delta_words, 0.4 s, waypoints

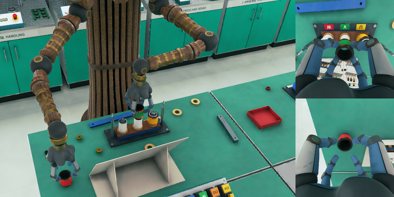R -328 1378 1037, 0 100 0, 92 0 -38, 74, tips 0 -47 179, 47 0 179, 0 47 179, -47 0 179. L 22 1287 1403, -1 100 0, 38 1 92, 55, tips 0 37 178, 38 0 178, 0 -38 178, -37 0 178. Base. Camera 1478, 4 65 76, 100 -6 0

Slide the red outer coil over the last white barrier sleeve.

R right 0t500500500i500500500m500500500r500500500 L right 1 down 17 near 1 close 15t500492497i487498495m500512495r513500495 B500500500
